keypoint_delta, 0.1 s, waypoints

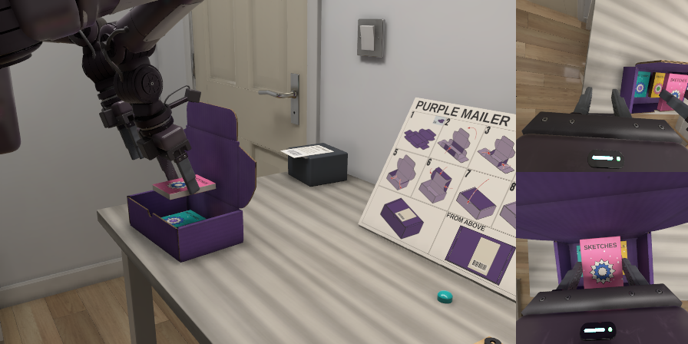R -154 321 987, 28 94 20, 59 0 -81, 74. L -274 309 1160, 32 94 -8, 57 -26 -78, 36. Base. Camera 1269, -1 30 96, 100 2 0

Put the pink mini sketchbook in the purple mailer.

R501537497503500496497501502 L499501500501499502501499502 B500500500
